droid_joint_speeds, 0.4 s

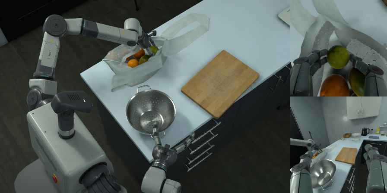R joints 33 41 42 141 -93 81 -81, 423 -268 374, 84 54 -7, 54 -84 -6, 126, tips 0 -75 146, 12 74 147, -12 74 147. L joints -42 137 40 95 111 -41 102, 743 302 46, 39 -21 -90, -44 -90 2, 51, tips 0 34 145, 12 -34 146, -12 -34 147. Torso joints 178. Camera -11 -750 1722, 28 43 -86, 80 -59 -4

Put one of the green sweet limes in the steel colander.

[0.00, 0.00, 0.00, 0.00, 0.00, 0.00, 0.00, 0.00, 0.000, 0.000, 0.000, 0.000, 0.000, 0.000, 0.000, 0.000, 0.000, 0.20, -0.10, 0.05, 0.04, 0.09, -0.22, -0.07, 0.71, 0.000, 0.000, 0.000, 0.000, 0.000, 0.000, 0.000, 0.000, 0.000, 0.000]
